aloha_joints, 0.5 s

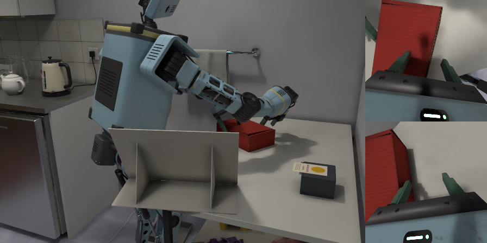R joints 67 27 -41 57 79 -86 -79, 581 -218 57, -4 55 -83, 100 5 -1, 79. L joints 71 -6 -82 92 40 -77 0, 372 -199 89, 23 -41 -88, -97 -3 -24, 80. Torso joints 478. Base. Camera -614 -1395 641, 49 81 -32, 85 -52 -3
[1.242, -0.096, -1.426, 1.602, 0.699, -1.344, 0.002, 0.73, 1.171, 0.472, -0.707, 1.003, 1.382, -1.499, -1.379, 0.72, 0.478, 0.000, 0.000, 0.000]

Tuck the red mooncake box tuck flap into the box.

[1.226, -0.097, -1.427, 1.570, 0.718, -1.326, -0.017, 0.73, 1.172, 0.472, -0.707, 1.002, 1.383, -1.500, -1.380, 0.72, 0.478, 0.000, 0.000, 0.000]
